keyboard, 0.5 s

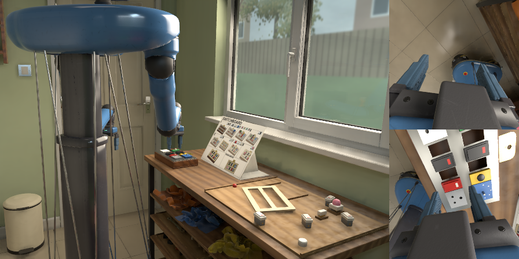R -107 444 1802, 0 100 2, 91 -1 40, 55. L -506 472 1875, 0 100 0, 94 0 -35, 94. Base. Camera 548, 0 18 98, 100 -2 0

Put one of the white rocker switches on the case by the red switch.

R> d67 r3 s96 i3 e15
